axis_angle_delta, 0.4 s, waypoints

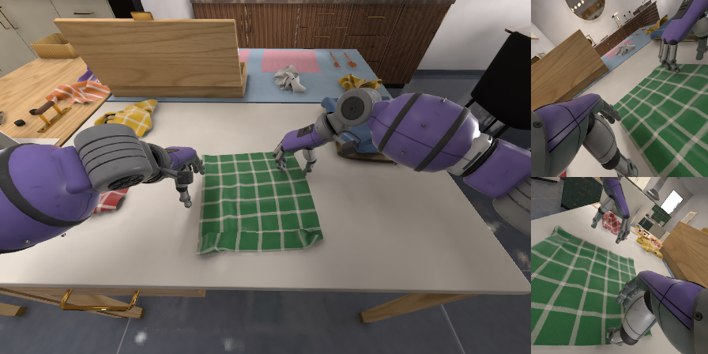R 553 -76 838, 0 0 -100, 29 96 0, 46, tips 15 16 124, 21 77 125, 4 78 125, -12 78 121. L 477 168 867, 2 -1 -100, -100 8 -2, 81, tips 15 2 125, 21 -93 127, 4 -96 125, -13 -96 122. Base. Head 0 50. Camera 180 0 1249, 64 0 -77, 0 -100 0

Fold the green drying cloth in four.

right position: -1.3 -0.4 0.7; rotation: 0.04 0.02 -1.00 10.7; gripper: 4.6; thumb: 0.1 -0.1 0.0; index: 0.0 0.1 0.0; middle: 0.0 0.1 0.0; ring: 0.0 0.1 0.0
left position: -0.4 -2.2 -0.8; rotation: -0.15 0.01 0.99 3.3; gripper: 7.8; thumb: 0.0 -0.5 0.0; index: 0.0 -1.0 -0.3; middle: 0.0 0.8 0.0; ring: 0.0 0.6 0.0
head: 0.1 -0.2
